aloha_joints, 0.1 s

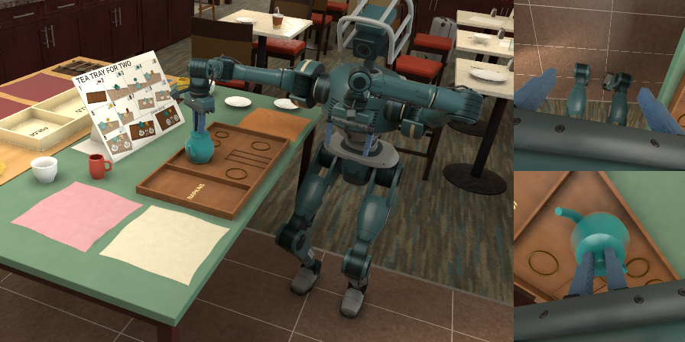R joints 99 64 -81 85 -87 107 -138, 474 -407 123, -1 1 -100, -33 -94 0, 16. L joints 120 29 -94 99 -62 96 -109, 408 84 189, 0 0 -100, 0 -100 0, 110. Torso joints 260. Base. Camera 1682 444 810, -77 -40 -49, -49 87 8
[2.092, 0.498, -1.634, 1.727, -1.088, 1.682, -1.899, 1.00, 1.726, 1.111, -1.415, 1.488, -1.516, 1.875, -2.411, 0.15, 0.260, 0.000, 0.000, 0.000]

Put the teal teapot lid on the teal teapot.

[2.092, 0.497, -1.634, 1.726, -1.088, 1.682, -1.899, 1.00, 1.722, 1.113, -1.416, 1.490, -1.517, 1.870, -2.411, 0.12, 0.260, 0.000, 0.000, 0.000]
